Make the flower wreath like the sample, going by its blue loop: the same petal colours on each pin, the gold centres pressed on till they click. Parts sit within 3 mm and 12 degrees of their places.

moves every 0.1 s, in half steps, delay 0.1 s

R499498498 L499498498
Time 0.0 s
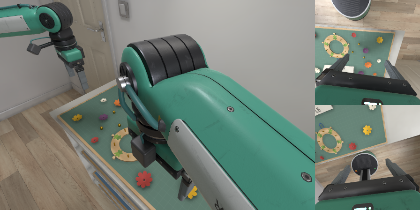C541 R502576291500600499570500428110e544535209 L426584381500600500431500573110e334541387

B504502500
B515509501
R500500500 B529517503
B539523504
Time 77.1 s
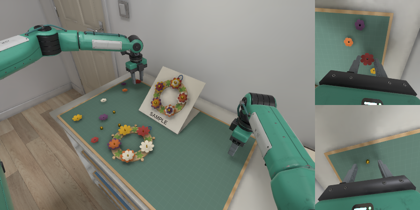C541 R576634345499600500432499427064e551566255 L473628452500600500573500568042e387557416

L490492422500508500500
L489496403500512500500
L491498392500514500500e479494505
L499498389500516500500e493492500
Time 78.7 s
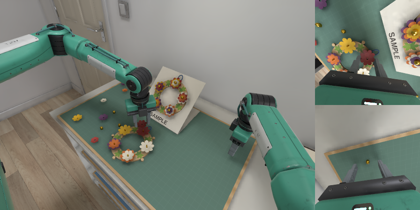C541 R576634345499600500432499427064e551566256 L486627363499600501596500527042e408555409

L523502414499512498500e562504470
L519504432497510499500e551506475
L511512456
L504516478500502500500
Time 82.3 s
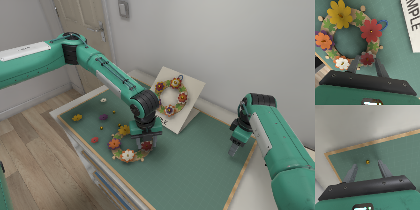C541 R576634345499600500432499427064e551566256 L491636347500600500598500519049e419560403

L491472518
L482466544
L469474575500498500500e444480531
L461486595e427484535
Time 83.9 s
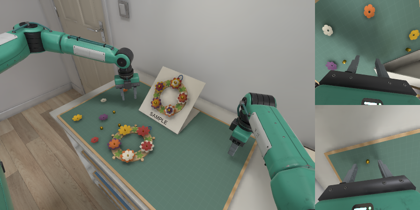C541 R576634345499600500432499427064e551566256 L464630418500600499597500523049e372555418

L460498600503498501500
L464500590
L470506574500498500500
L479514551
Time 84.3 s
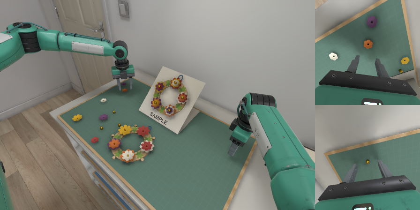C541 R576634345499600500432499427064e551566256 L456630439500600500597500524049e367556418

L488520525
L496516508
L498506501
hold
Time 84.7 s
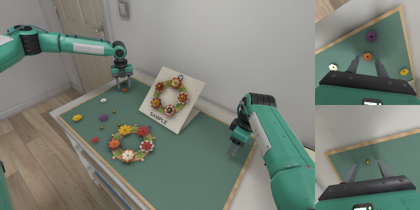C541 R576634346499600500432499427064e551566256 L453634446500600499597500525049e366558418

hold
hold
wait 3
L501496494
hold
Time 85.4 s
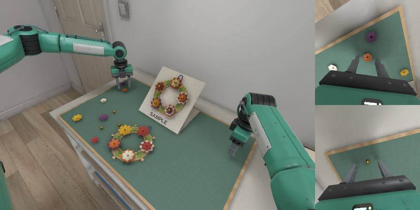C541 R576634345499600500432499427064e551566256 L453634446500600500597500525049e366558418

hold
hold
L501510497500500500493
L502524496
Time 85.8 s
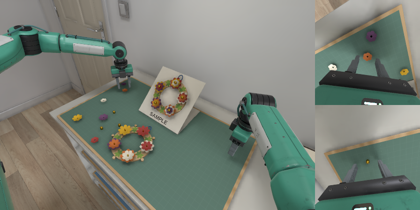C541 R576634345499600500432499427064e551566256 L453635446500600500597500525042e366559418

L501526494e514508500
L499518496
L499506498502500499500
hold
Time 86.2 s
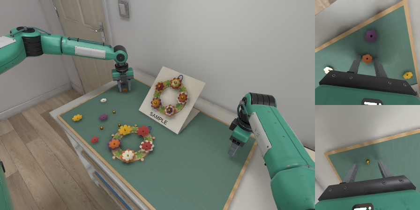C541 R576634346499600500432499427064e551566256 L454639445500600500597500525042e367559418

hold
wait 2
L499498498500500500487
hold
hold
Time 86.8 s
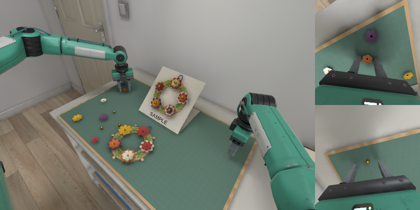C541 R576634345499600500432499427064e551566256 L454639446500600500597500525030e367560418

hold
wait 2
L500472493
L504450485500502500500
L516442455500506500500
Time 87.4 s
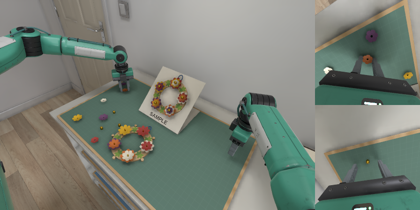C541 R576634346499600500432499427064e551566256 L454637445500600500597500524030e367559418

L527454423500510500500
Re497502507 L537470402500512500500e524484500
L540488395500512500500e533486499
L540496392500512500500
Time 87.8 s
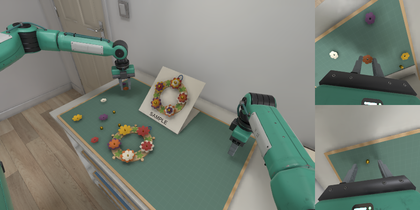C541 R576634345499600500432499427064e551566256 L459628431500600500598500518030e368555418

L539500391500514500500
L539498391500514500500
L539500391498514501500
L539500391498514501500e566496491
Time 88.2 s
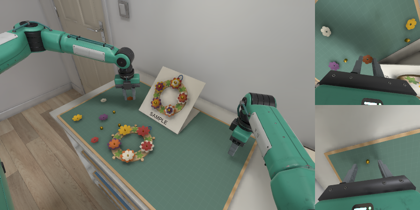C541 R576634345499600500432499427064e551566256 L467628409500600501600500509030e376554417

L541498390500516500500
L539496391500516500500
L539498391500514500500
L540500392499512498500
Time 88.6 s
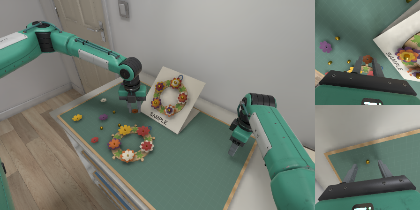C541 R576634345499600500432499427064e551567255 L477628383499600501600501496030e394554414

L539498391499512498500e583504472
L539498394498512501500e583502470
L536498397500512500500e578504466
L531504411499510498500e568510468
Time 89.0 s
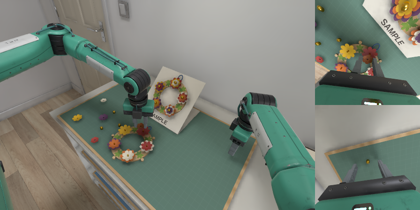C541 R576633345499600500432499427064e551566256 L485628360499600500599501487030e411555408

L525504430499508498500e555506470
L516508455
L505516475500502500500
L502510492
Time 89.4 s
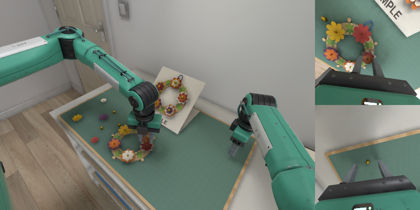C541 R576634345499600500432499427064e551566256 L490629348500600500598500483030e418555404

L499504498
hold
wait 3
L496498501
L494500502
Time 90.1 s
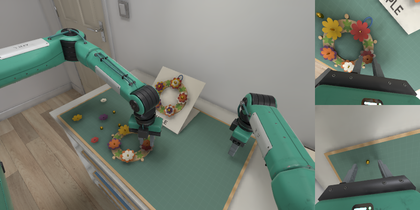C541 R576634345499600500432499427064e551566256 L491631346500600500598500482030e419556403

hold
hold
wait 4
L498502501
L498506501
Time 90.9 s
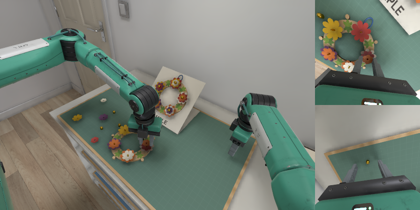C541 R576634345499600500432499427064e551566256 L490631347500600500598500482030e419557403

L499510498
L499512498
L497512499
L497510499
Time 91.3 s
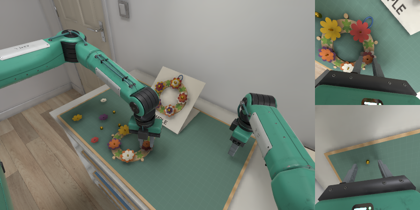C541 R576634345499600500432499427064e551566256 L490633347499600500598501482030e419558403

hold
hold
hold
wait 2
L497500499499500498526
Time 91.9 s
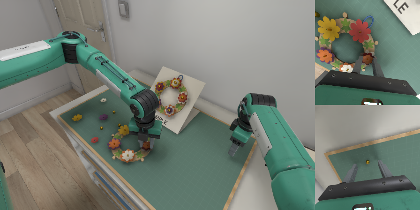C541 R576634345499600500432499427064e551566256 L490635347500600500598501482030e419559403

hold
L497498499500500500500
hold
L491490504
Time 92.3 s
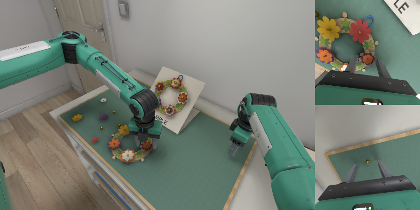C541 R576634345499600500432499427064e551566256 L490635347500600500598500482056e419559403

L478474510
L454468522
L424476535500498500500
L404488544e410488542
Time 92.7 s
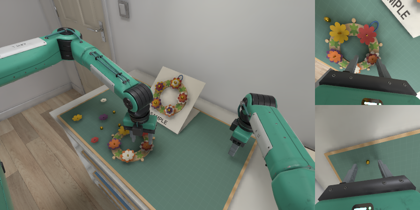C541 R576634345499600500432499427064e551566256 L481630351500600500599500483056e410556408

Re498500511 L397496548500498500500e399490540
L397498548500496500500e391494536
L396500547e389498530
Re497502507 L397496548e385496523
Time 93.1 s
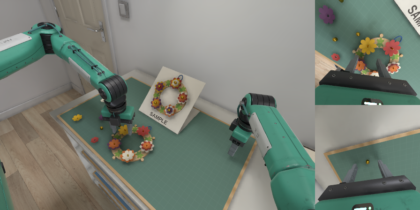C541 R576634345499600500432499427064e551566256 L460630362500600500599500485056e387554416

L397498548501496502500e382496515
L396502547e381502506
L399498547500496500500e371498499
L396498547
